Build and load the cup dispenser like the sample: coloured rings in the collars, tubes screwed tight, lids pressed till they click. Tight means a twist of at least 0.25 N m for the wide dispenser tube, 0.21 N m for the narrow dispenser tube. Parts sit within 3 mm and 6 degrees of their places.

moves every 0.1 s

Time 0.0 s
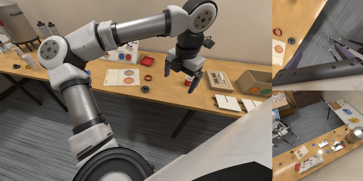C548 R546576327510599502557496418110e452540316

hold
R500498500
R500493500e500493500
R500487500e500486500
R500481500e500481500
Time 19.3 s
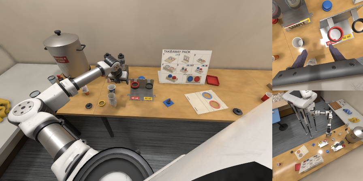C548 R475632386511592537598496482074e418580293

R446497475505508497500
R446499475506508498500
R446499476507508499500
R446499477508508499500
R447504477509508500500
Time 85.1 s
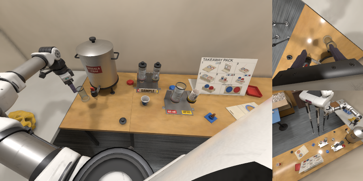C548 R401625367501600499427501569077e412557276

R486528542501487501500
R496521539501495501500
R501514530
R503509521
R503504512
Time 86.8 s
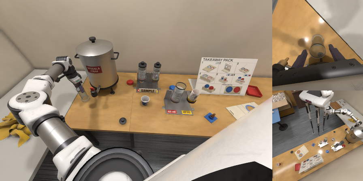C548 R399647383500600499422500563074e420573296

R501522500
R500515500
R500508499
hold
R499500500
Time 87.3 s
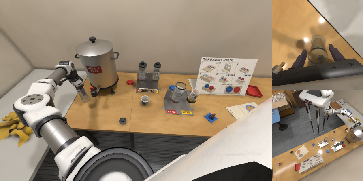C548 R399653383500600499422500563074e420577297

hold
R500500500500500500470
hold
hold
hold
hold
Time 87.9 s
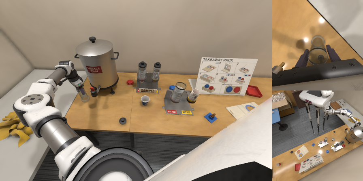C548 R399653383500600499422500563052e420577297

hold
hold
hold
hold
R500500501500500500504
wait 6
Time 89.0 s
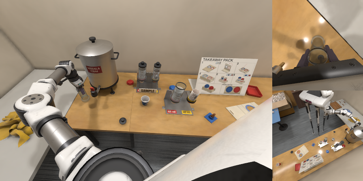C548 R399653383500600499422500563051e420577297

R500491497
R500481494
R499468490
R500458487
R499448484
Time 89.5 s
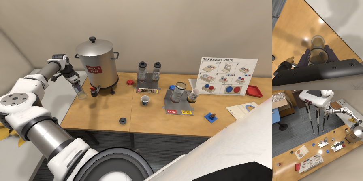C548 R399637379500600500422500563051e417569291

R499442482
R499439482
R500438482
R504439483e500473482
R509441484500501499500e502473484
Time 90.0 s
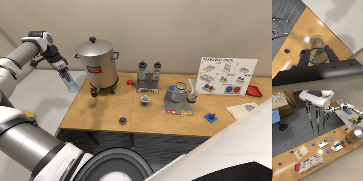C548 R399604369500600500422500563051e416552281

R524448487500503500500
R540456492500505500500
R553468497499507500500e505487496
R559476500499507499500e504494502
R560480501500507499500e506492505
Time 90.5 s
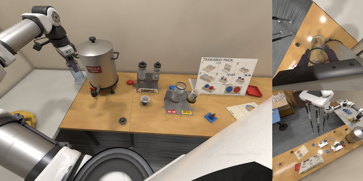C548 R424585366500600500430500571051e418541276

R561480501500508500500e509488507
R563481501500508500500
R562483501500508499500
R562486501500509499500e509501520
R563487501500509500500e510504524
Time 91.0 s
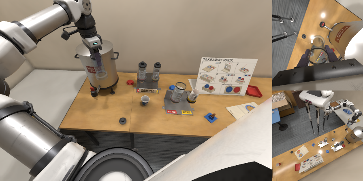C548 R458576366500600500442499581051e424536282

R563490501499509500500
R564492500499510499500
R564495499500510499500
R563497499501510500500
R564498499500510500500
